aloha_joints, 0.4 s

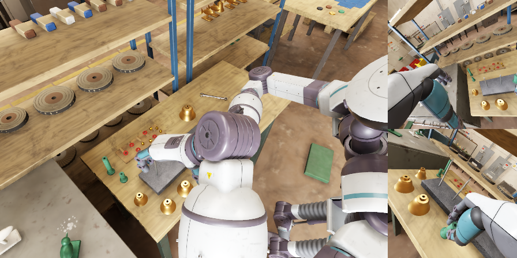R joints 89 38 -81 132 -150 97 -94, 575 -16 62, 1 1 -100, 100 -2 1, 11, tips 21 40 153, 33 70 155, 9 73 155. L joints 108 59 -38 126 77 -111 54, 582 275 461, 0 0 -100, -100 0 0, 119, tips 21 14 152, 30 -130 154, 6 -130 154. Torso joints 436. Base. Camera 445 544 992, 20 -61 -77, -94 -34 3
[1.881, 1.035, -0.655, 2.200, 1.352, -1.931, 0.942, 1.00, 0.021, 0.014, 0.152, 0.030, -0.130, 0.154, 0.006, -0.130, 0.154, 1.558, 0.657, -1.408, 2.298, -2.615, 1.696, -1.634, 0.09, 0.021, 0.040, 0.153, 0.033, 0.070, 0.155, 0.009, 0.073, 0.155, 0.436, 0.000, 0.000, 0.000]

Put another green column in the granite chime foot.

[1.882, 1.034, -0.655, 2.200, 1.352, -1.932, 0.943, 1.00, 0.021, 0.014, 0.152, 0.030, -0.130, 0.154, 0.006, -0.130, 0.154, 1.620, 0.684, -1.344, 2.327, -2.511, 1.728, -1.661, 0.00, 0.022, 0.054, 0.149, 0.032, 0.062, 0.152, 0.009, 0.066, 0.152, 0.436, 0.000, 0.000, 0.000]
